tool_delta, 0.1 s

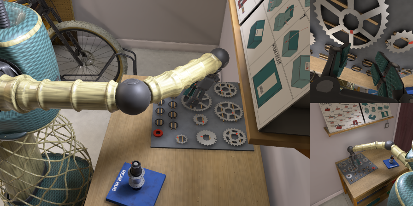R 174 968 1100, -43 90 -5, 13 0 -99, 58. Camera 1044, 1 67 74, 100 -1 0

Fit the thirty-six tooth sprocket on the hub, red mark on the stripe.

R527470507493497488500
